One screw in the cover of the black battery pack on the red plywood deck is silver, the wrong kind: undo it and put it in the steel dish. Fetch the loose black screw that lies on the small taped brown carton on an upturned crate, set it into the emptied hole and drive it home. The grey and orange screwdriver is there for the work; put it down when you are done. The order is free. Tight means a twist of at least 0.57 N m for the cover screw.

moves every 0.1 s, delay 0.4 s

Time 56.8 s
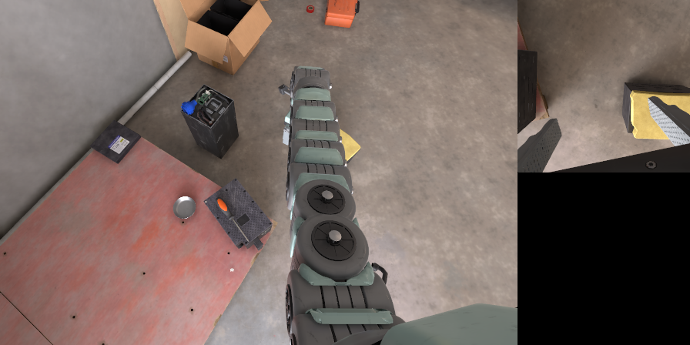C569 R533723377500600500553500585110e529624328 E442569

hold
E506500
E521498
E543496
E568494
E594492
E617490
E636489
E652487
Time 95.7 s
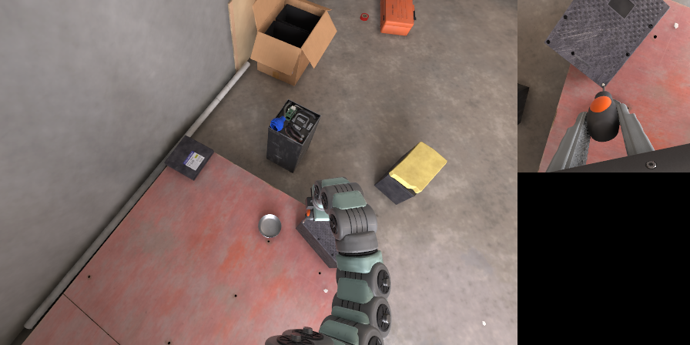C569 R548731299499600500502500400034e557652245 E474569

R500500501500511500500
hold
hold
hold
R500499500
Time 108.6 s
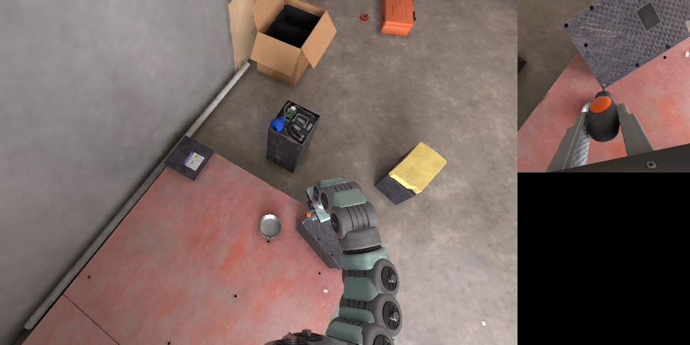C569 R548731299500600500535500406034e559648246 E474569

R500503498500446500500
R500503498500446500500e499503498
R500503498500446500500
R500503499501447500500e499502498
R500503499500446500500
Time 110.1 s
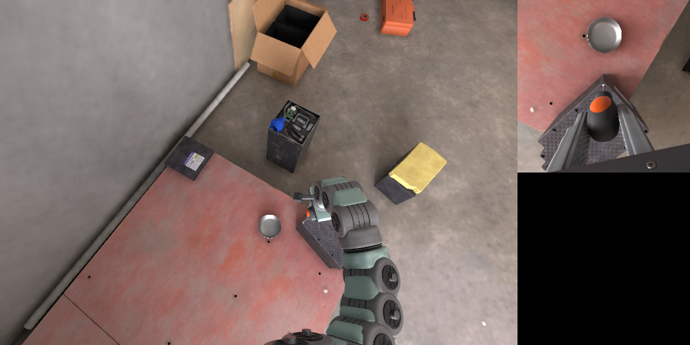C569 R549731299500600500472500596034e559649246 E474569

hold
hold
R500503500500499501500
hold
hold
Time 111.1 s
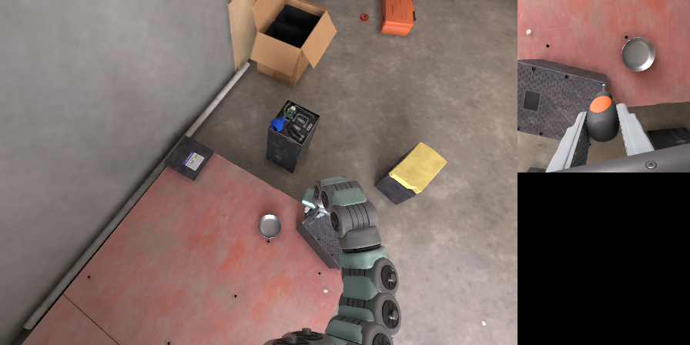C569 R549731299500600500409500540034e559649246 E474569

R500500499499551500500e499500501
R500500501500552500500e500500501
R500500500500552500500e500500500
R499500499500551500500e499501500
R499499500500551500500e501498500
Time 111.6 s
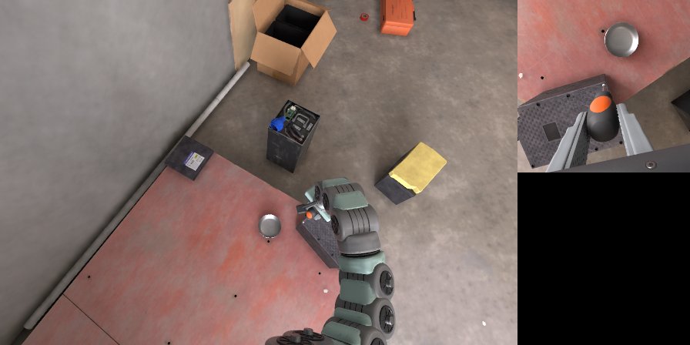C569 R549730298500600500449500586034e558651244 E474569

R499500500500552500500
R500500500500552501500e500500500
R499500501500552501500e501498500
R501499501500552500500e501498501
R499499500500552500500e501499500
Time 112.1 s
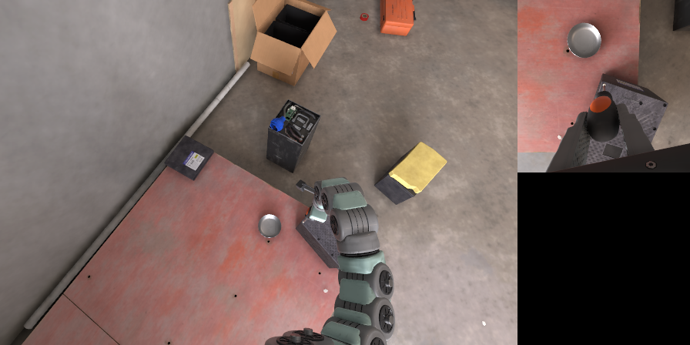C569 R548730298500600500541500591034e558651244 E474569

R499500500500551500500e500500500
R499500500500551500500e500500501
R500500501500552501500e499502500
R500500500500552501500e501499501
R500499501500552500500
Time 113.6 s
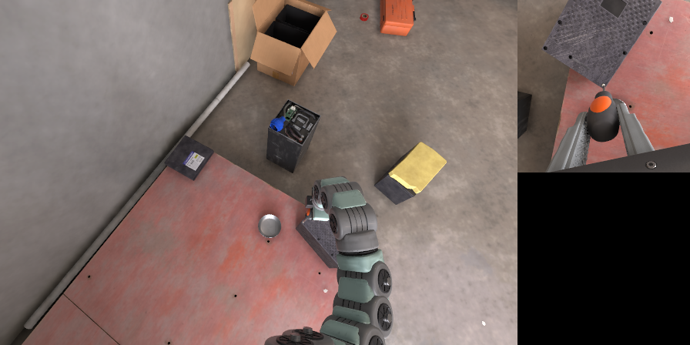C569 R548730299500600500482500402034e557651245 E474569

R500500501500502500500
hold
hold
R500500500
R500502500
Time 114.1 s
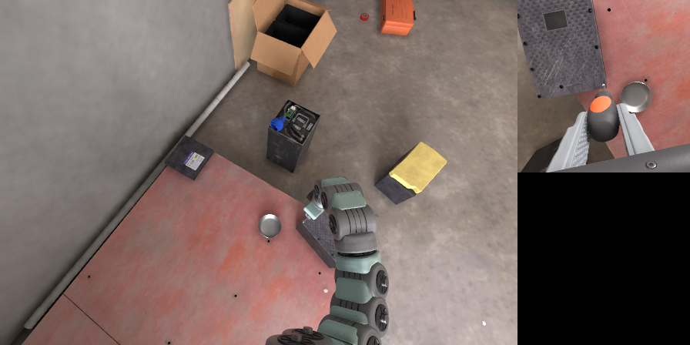C569 R548730299500600500426500433034e556653245 E474569

R500503500
R500504500500497500500
R499503500500478500500
R499503499500458500500e508489501
R499503499500449500500
R500503499500447501500
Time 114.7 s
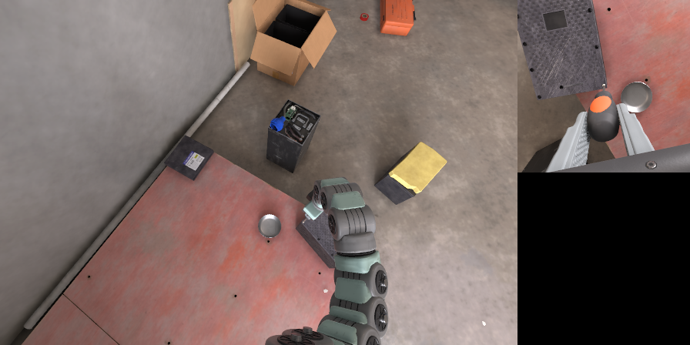C569 R548731299500600500426500433034e556653245 E474569

R500503498500446500500e502498499
R499503498500446500500
R500503498500446500500e500501498
R501503498500446500500
R500503498501446500500e499503497
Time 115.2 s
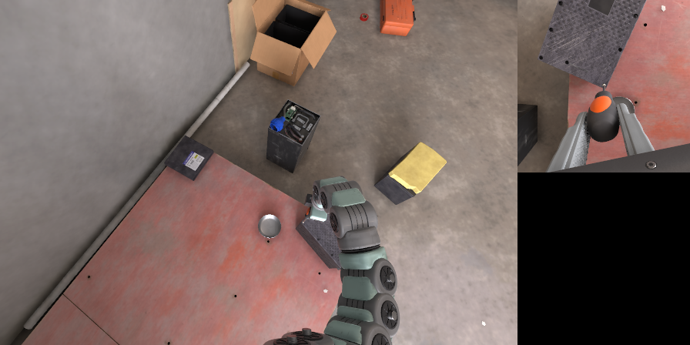C569 R548731299500600500486500401034e559649246 E474569

R500503498500446500500
R500503499500446500500e499503498
R500503498500446500500
R500503498501446500500e499504496
R501503498501446500500
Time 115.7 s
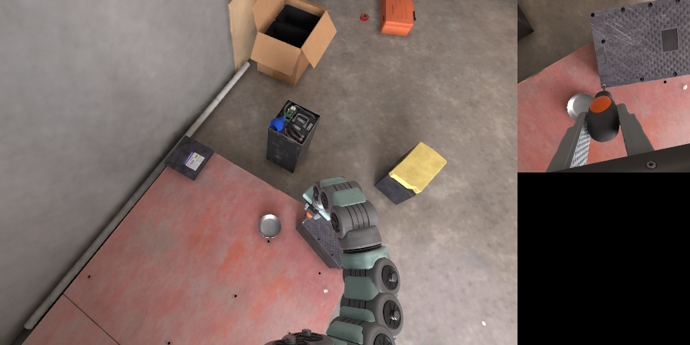C569 R548731299500600500576500434034e559649246 E474569

R501503499500446500500e499503498
R501503499500446500500
R500503499501446500500e499503498
R500503499501446500500
R500503499501446500500e499503498
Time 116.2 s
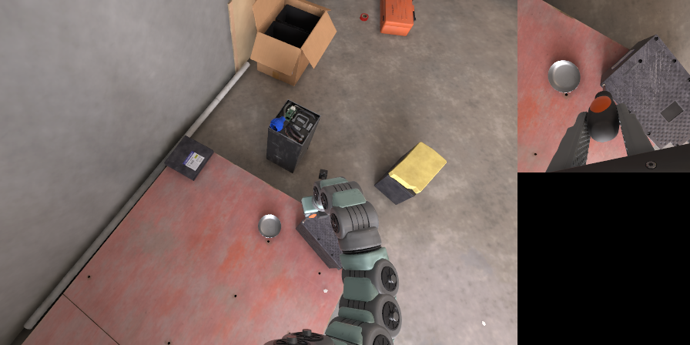C569 R548731299500600500596500527034e559648245 E474569

R501503499500446500500
R500503499501446500500e499504498
R500503499501446500500
R500503499501446500500e499503498
R500503500500446500500
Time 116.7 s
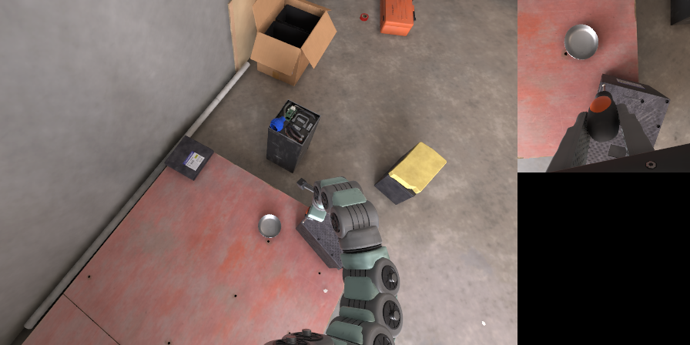C569 R548731299500600500530500595034e559649246 E474569

R500503500500446500500e500501499
R500503499501450500500
R500503499501468500500e500502497
hold
hold
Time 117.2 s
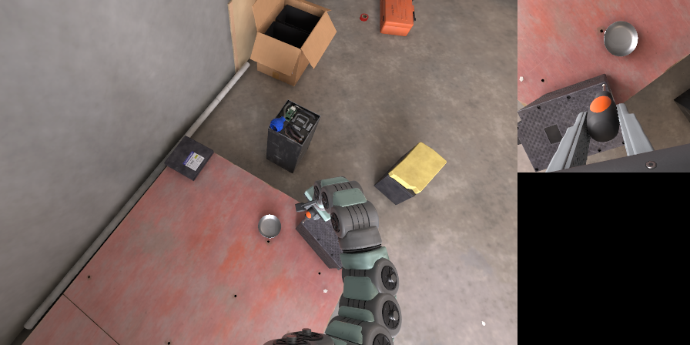C569 R548731299500600500437500577034e559648246 E474569

hold
R500499498501506500500
R500496498501515500500
R500496499500530500500
R501498499500544501500
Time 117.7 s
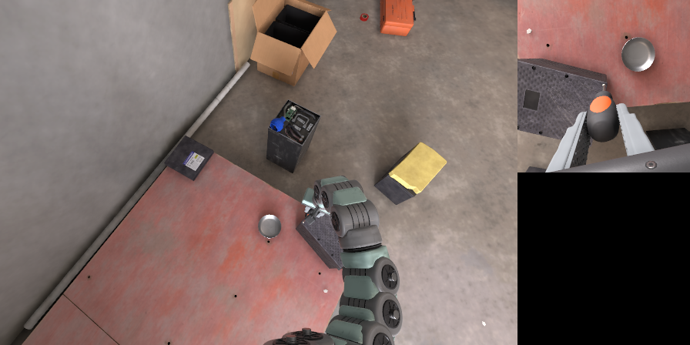C569 R549731299500600500408500540034e559648246 E474569

R501499499500551501500e497506498
R501500498499552500500e498503500
R501500500499552500500e501498501
R499499500500551500500
R500499499500551500500e500499499
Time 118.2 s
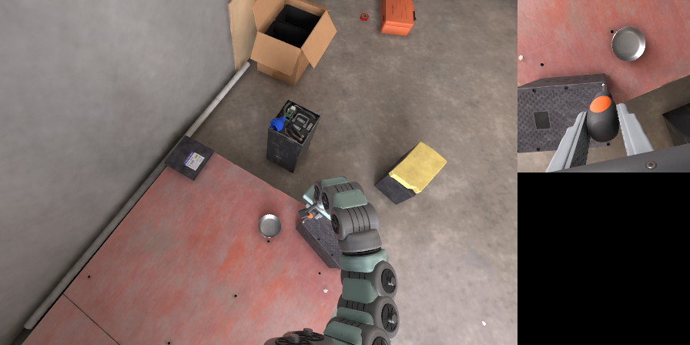C569 R549729299500600501432499574034e558650244 E474569

R499500499500552501500e501499499
R499500500500552500500e501498500
R499500500500552500500
R499500499500551500500e500500500
R498499500500551501500e502497500
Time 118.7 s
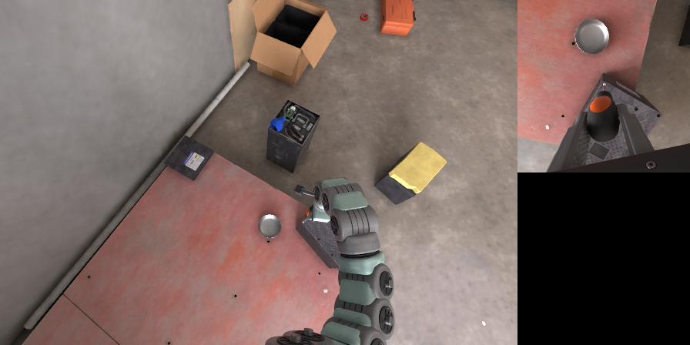C569 R549730298500600500522500598034e558651244 E474569

R499499500500552501500e501499501
R499500500500552500500e501498500
R499500500500552500500
R499500501500552500500e499500501
R499500501500552501500e501499501
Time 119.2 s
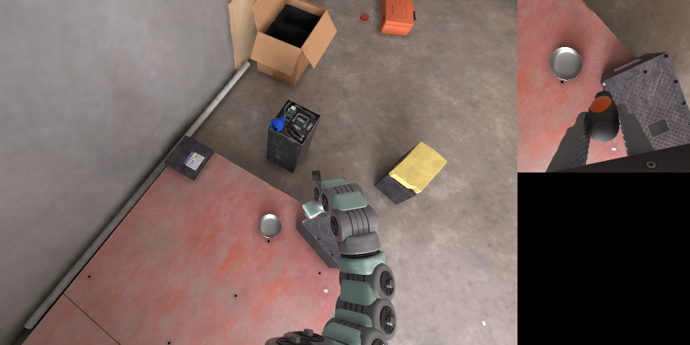C569 R548730298500600500593500538034e558651244 E474569

R500499501500551500500e501498501
R500499501500552500500e499501500
R499500501500552500500e499501501
R499500502500552501500e499502501
R500500502500551500500e499501501
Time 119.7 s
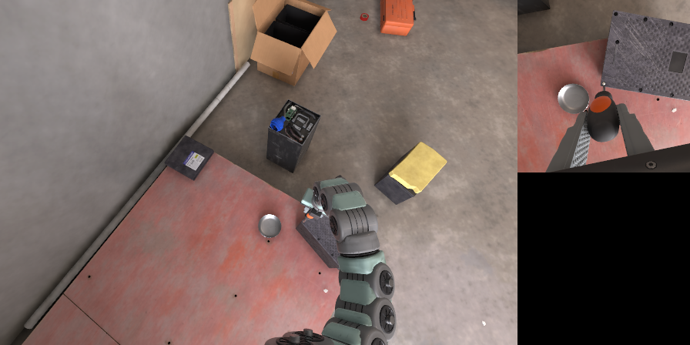C569 R548730298500600500588500453034e558651244 E474569

R500501501500551500500e501498501
R500501501500552500500e500500500
R501500501500552500500
R501500501500548500500
R501500501501530500500
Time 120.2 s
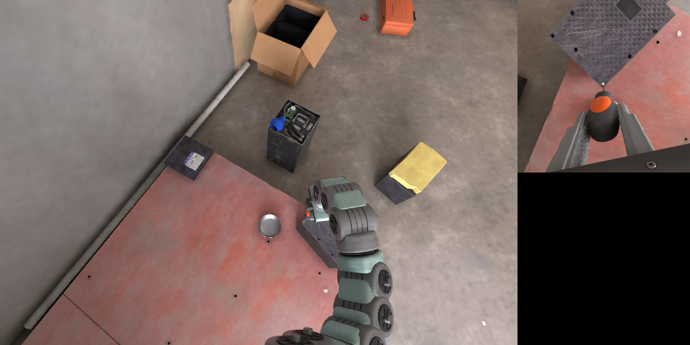C569 R547730298500600500512500401034e557651245 E474569

R500500500500511500500
R501500499500502500500
hold
hold
R500500500
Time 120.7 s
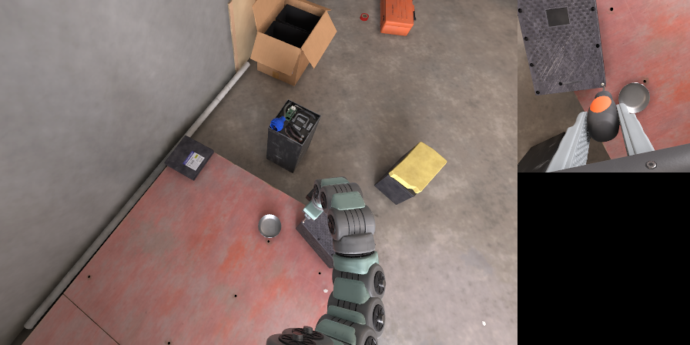C569 R548730299500600500430500429034e555654244 E474569

R501501501
R501503501
R501504501e501499501
R500504500e501499500
hold
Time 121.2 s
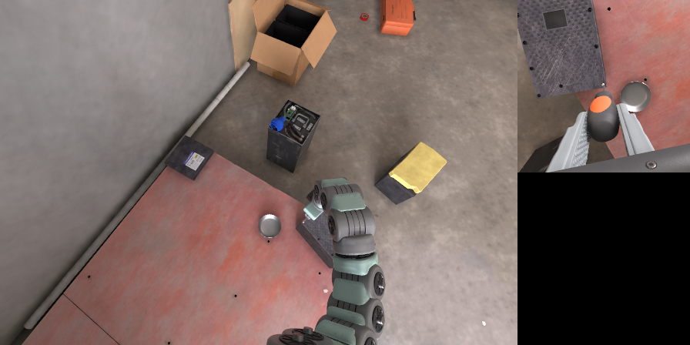C569 R548730299500600501427500432034e555655244 E474569

hold
R500501499
R500498499
hold
hold
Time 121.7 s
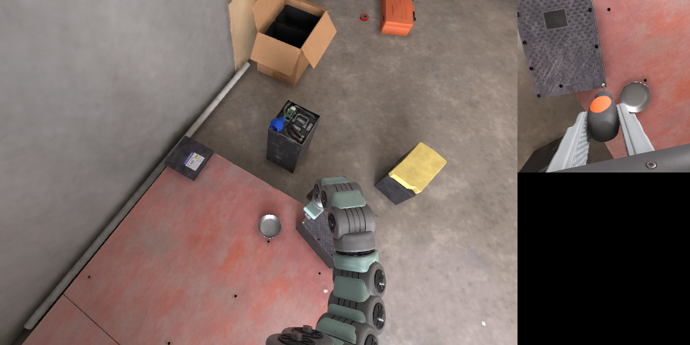C569 R548731299499600500427499432034e555654245 E474569

hold
R501500501
R501501501
R501503501
R501504500
R500503500
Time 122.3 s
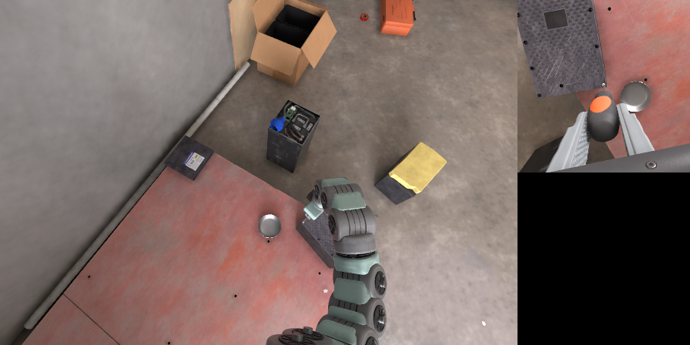C569 R548730299500600501427500432034e555654244 E474569

hold
hold
R499503499500479500500
R499503499500457500500
R499503499500448500500
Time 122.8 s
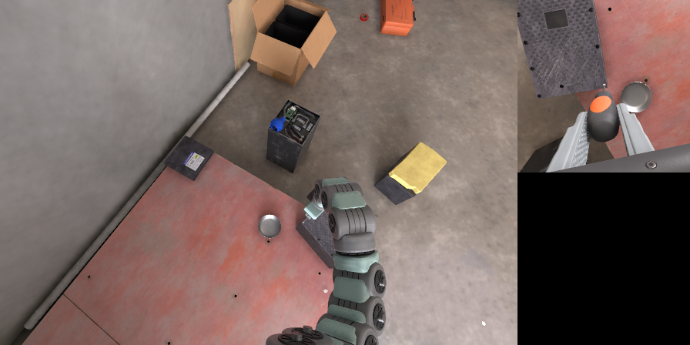C569 R549731299499600500427500432034e555654245 E474569

R499503498501447500500e508490500
R500503498501447500500
R500503498500446500500e503497499
R500503498500446499500
R500503497500447499500e499502498
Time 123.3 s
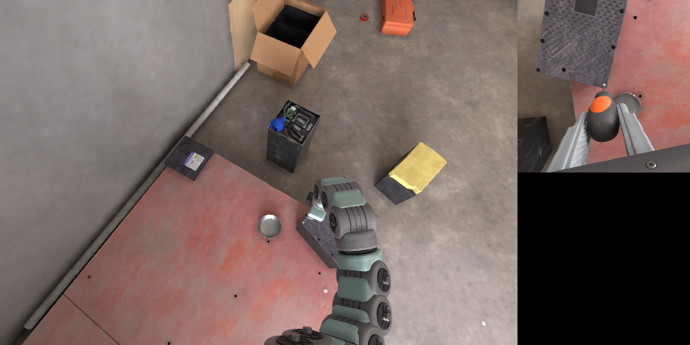C569 R548731299500600500468500405034e557652246 E474569

R501503497500447500500
R501503498500447500500e499503498
R501503498500446499500
R501503498500446499500e498502499
R502503498500447499500
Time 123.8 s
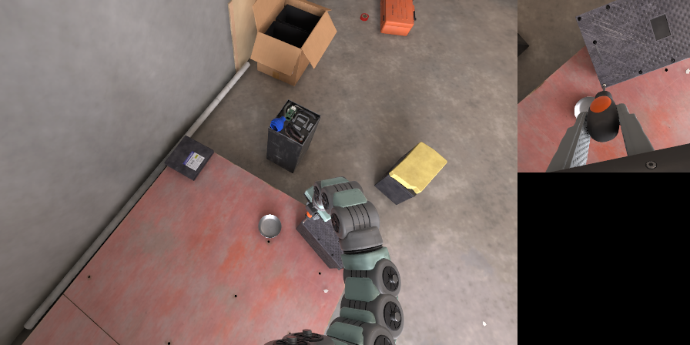C569 R548731299500600500561500421034e559648245 E474569

R502503498500447499500e499502498
R502503498500446499500
R502503498500447499500e498503499
R502503499500447499500
R501503499501447498500e498503499
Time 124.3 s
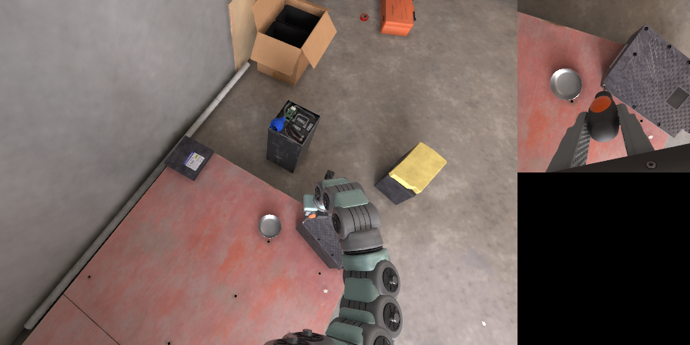C569 R549731299499600500600501497034e560648245 E474569

R502503499501446499500
R502503500501446499500e498503499
R501503500501447499500
R500503500501447498500e497502500
R501503500501446499500
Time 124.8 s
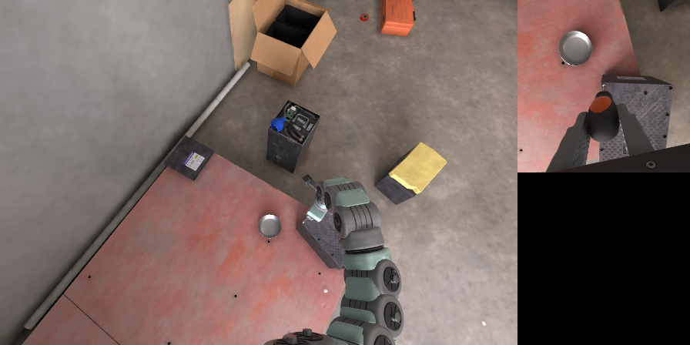C569 R549731299499600500550501587034e560648245 E474569

R501503501501446499500e498504499
R500503500501447499500
R500503500501451499500e499501499
R500503500501468499500
hold
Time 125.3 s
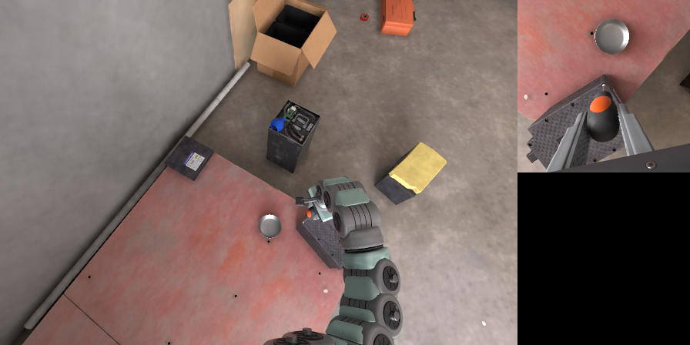C569 R549731299499600500455500589034e560648246 E474569

hold
R501503500501499500500
hold
hold
R500499499501507499500
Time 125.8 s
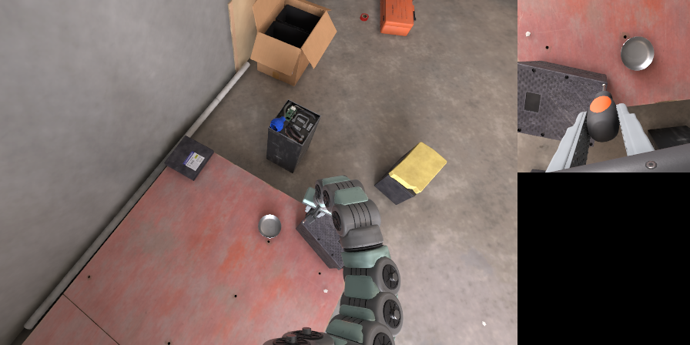C569 R549731299500600499409500542034e559648246 E474569

R500496499501516499500
R501496500501531500500
R500498500500544500500
R500499499499550500500e496506500
R500500499499552500500e498502500
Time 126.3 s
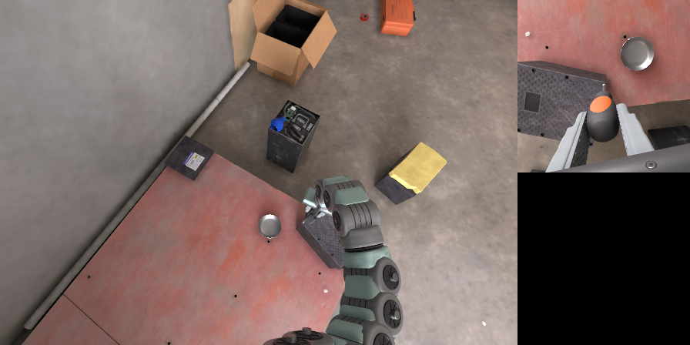C569 R549730299500600500411500545034e560648246 E474569

R501500500500552500500e501498500
R500500500500551500500
R500500500500551500500e500500500
R499499500500552501500e501499500
R499499500500552501500e501498500
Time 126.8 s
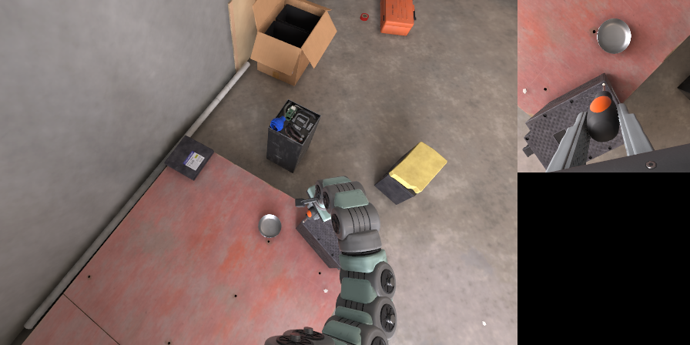C569 R549729299500600500468500595034e558650245 E474569

R499500500500552500500e500500500
R499500500500551500500e500500501
R500500500500551500500e499501500
R500499500500552500500e500499500
R499500500500552501500e501499501
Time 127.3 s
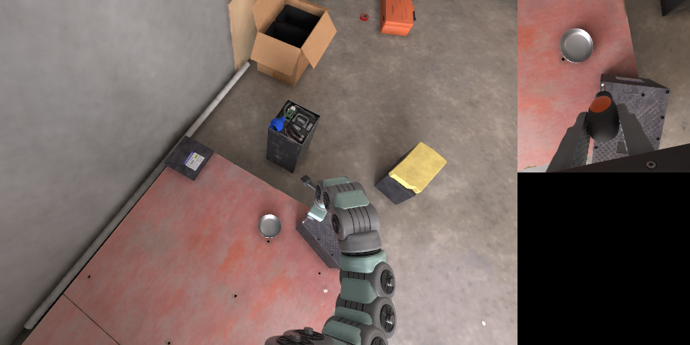C569 R549729299500600500560500580034e558650245 E474569

R499500501500552501500e500500501
R500500501500552500500e500500501
R500499501500552500500e499501500
R500499500500551500500e500500500
R500500501500551500500e499501500
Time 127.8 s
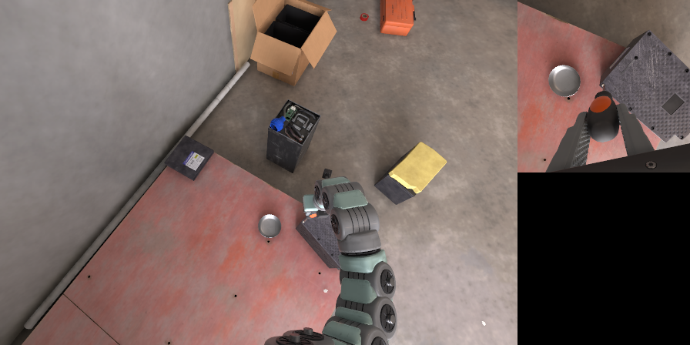C569 R549729299500600500600500497034e558650245 E474569

R500500501500552500500e499501501
R500500501500552501500e500501500
R500500501500552501500e501500500
R500501501500552500500e500501500
R500501501500551500500e500500500
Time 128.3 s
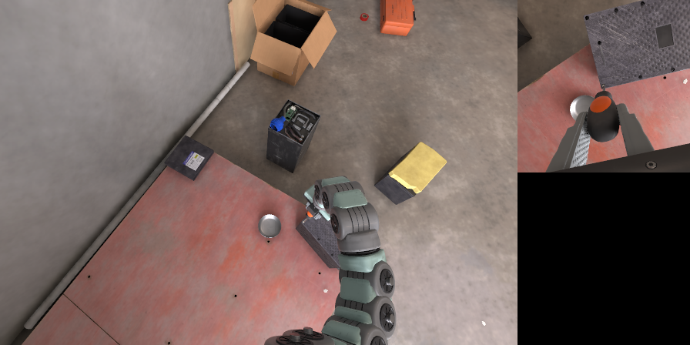C569 R549729299500600500555500417034e558651245 E474569

R500500500500551500500e499501499
R501500500500548500500
R501500500500531500500
hold
hold
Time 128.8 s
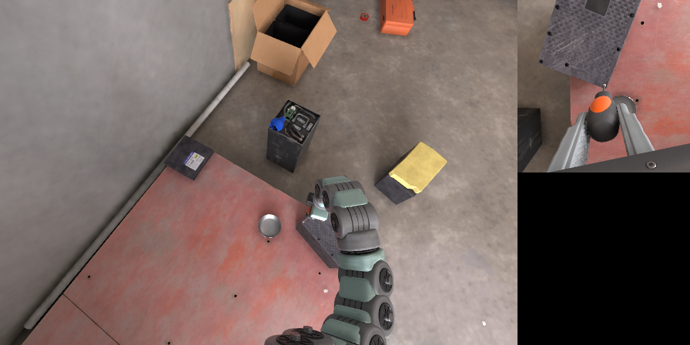C569 R549730299500600500463500407034e558651246 E474569

R500500500500500500500
hold
R499500500
R499501500
R499504500
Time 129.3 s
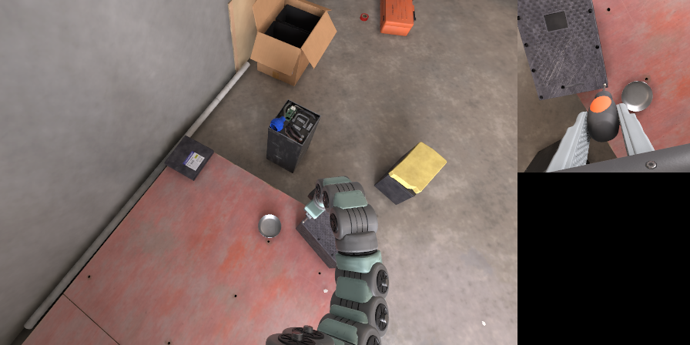C569 R549730299500600500425500434034e556653245 E474569

R500505500
hold
hold
hold
R500504499501478500500
R500504499501456500500
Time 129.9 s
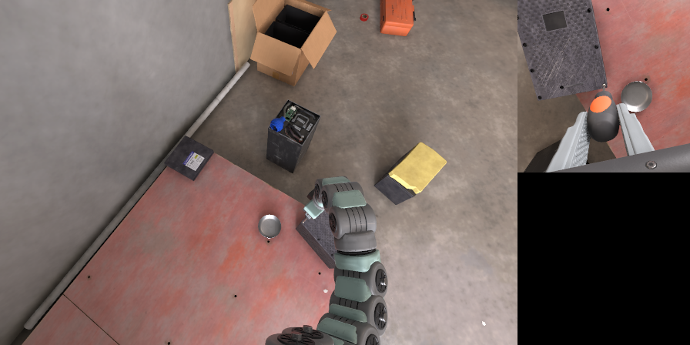C569 R549731299499600499425499434034e556654245 E474569

R499504499501448500500e508489500
R499504499501447499500e507488501
R500504499501446499500e503495499
R500504498500446500500e501500499
R501504498501447500500e500503498
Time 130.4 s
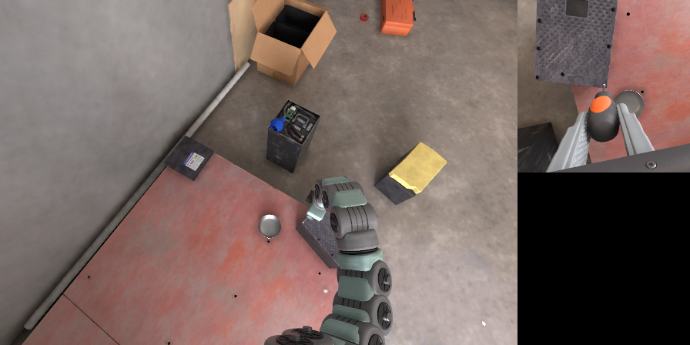C569 R549731299499600500458500409034e557652246 E474569

R500504498501446499500e499502497
R500504498501446499500e498503498
R501504499501446499500e499502498
R502504499501446500500e500502498
R501504499501446500500e500501497
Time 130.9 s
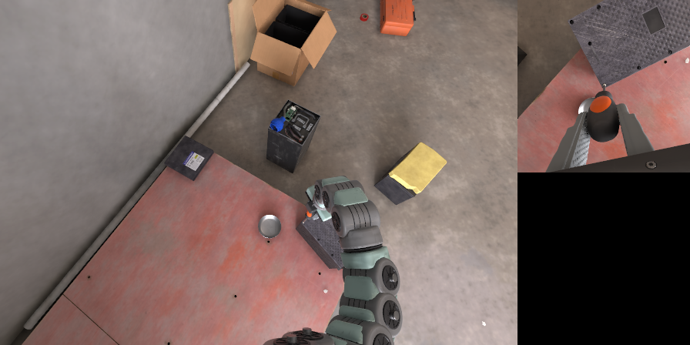C569 R548731299499600500552500414034e559648246 E474569

R501504499501447499500e499503497
R501504499501447499500e499502497
R501504499501446499500e499502497
R501504499501446500500e500501497
R501504499501446500500e500502497
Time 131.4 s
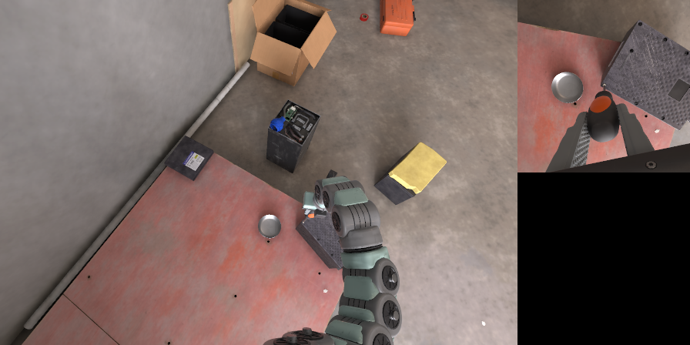C569 R548731299499600499600501496034e559649246 E474569

R501504499501446500500e500501497
R501504499502446499500e500502497
R501504500501446500500e500501497
R501504500501446500500e501500498
R500504500501446500500e499502498
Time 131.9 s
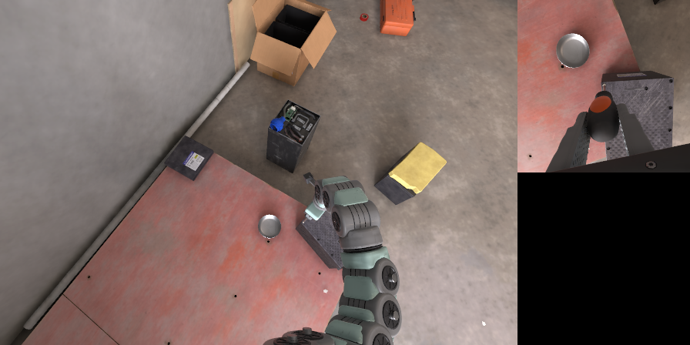C569 R549730299499600499558501581034e559649246 E474569

R500504500502446500500e500501497
R500504500501447500500e499502497
R500504500501447500500e499503498
R499504499501450500500e498504497
R500504499501468500500
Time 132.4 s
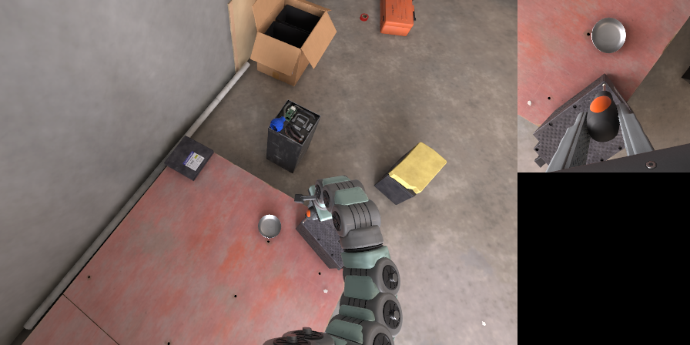C569 R549730299500600499464501593034e559648246 E474569

R500504499501487500500
hold
hold
R500500499501507500500
R500496499501516500500
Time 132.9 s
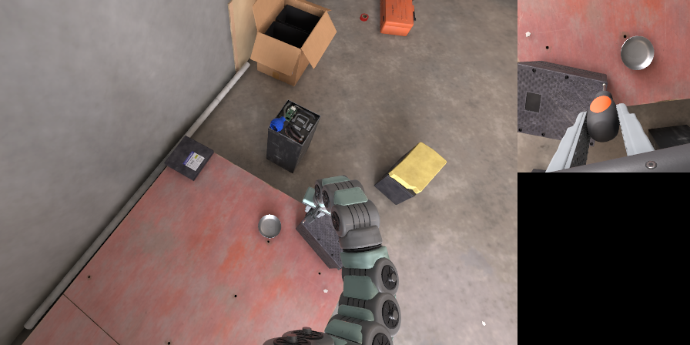C569 R549731299500600499409500542034e559649246 E474569

R500496499500531500500
R501498500500546500500e498504499
R500500500500553500500
R501500499500553500500e500500500
R500499499500553501500
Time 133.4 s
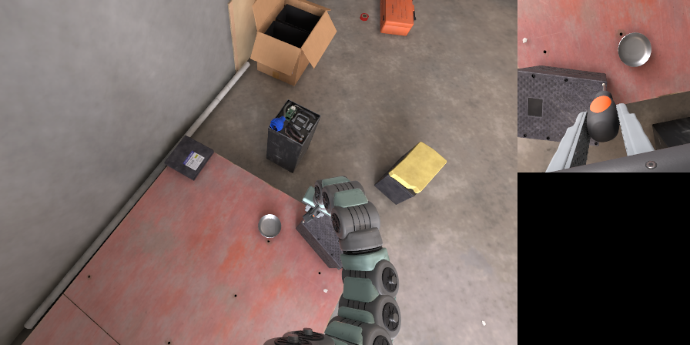C569 R549729299500600501417500555034e559649245 E474569

R500499500500553500500e501498501
R499500500500553500500
R499500500500553500500e500499501
R499499500500554501500e501498501
R500499500500554501500e501499501
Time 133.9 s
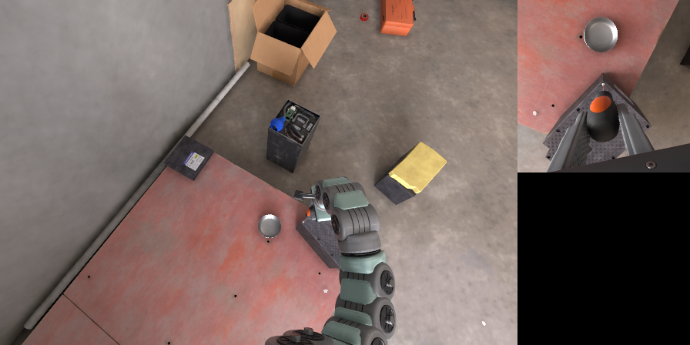C569 R549729299500600501499499600034e558651244 E474569

R500500500500553501500e500501500
R499501500500553500500e500500501
R499500501500554500500e500499501
R500500501500554500500e499501501
R500500500500553501500e500501501
